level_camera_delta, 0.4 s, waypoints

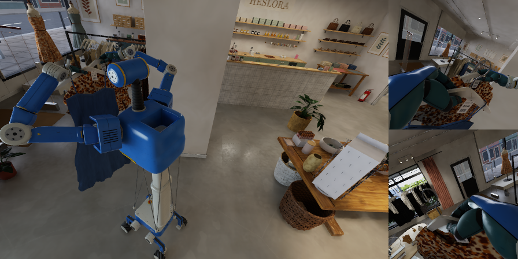R -625 400 1210, -48 42 -77, -85 0 53, 7, tips 16 43 121, 20 65 125, 4 66 124. L -632 400 999, 47 42 77, 85 0 -52, 0, tips 16 -36 123, 21 -53 125, 6 -49 123. Base. Camera 2126, 7 61 79, 99 -11 0

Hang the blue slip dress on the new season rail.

R501499499500500500493t504523488i500478492m500493497 L501499499500500501500t502472487i499521489m500510494 B601500491
